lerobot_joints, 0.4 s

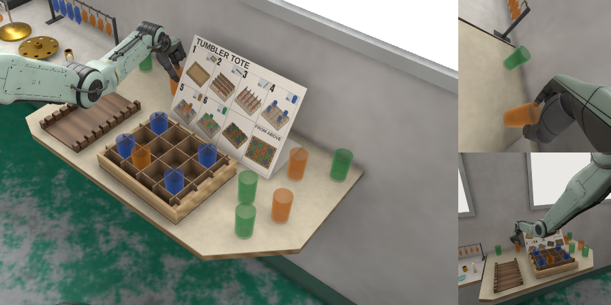R joints -15 43 45 1 -46 -32, 833 205 100, 23 -26 -94, 76 65 0, 31, tips 19 21 149, 19 90 150, 8 53 80, -13 49 72. Torso joints 752. Base. Camera -168 -810 1160, 55 43 -72, 64 -77 3
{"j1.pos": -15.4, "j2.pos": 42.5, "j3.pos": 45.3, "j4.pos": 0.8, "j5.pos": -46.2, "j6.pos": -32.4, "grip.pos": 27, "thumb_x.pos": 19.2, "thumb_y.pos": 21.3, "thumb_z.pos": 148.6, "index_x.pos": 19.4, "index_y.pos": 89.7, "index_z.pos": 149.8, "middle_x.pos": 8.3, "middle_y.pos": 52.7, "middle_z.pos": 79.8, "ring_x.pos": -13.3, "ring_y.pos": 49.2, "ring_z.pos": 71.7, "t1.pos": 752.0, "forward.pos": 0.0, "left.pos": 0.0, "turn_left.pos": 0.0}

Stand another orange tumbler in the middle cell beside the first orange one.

{"j1.pos": -15.4, "j2.pos": 41.7, "j3.pos": 61.2, "j4.pos": 0.7, "j5.pos": -61.2, "j6.pos": -32.2, "grip.pos": 14, "thumb_x.pos": 19.8, "thumb_y.pos": 34.2, "thumb_z.pos": 146.5, "index_x.pos": 20.7, "index_y.pos": 77.7, "index_z.pos": 148.3, "middle_x.pos": 8.3, "middle_y.pos": 53.1, "middle_z.pos": 77.0, "ring_x.pos": -13.3, "ring_y.pos": 50.4, "ring_z.pos": 68.2, "t1.pos": 752.0, "forward.pos": 0.0, "left.pos": 0.0, "turn_left.pos": 0.0}
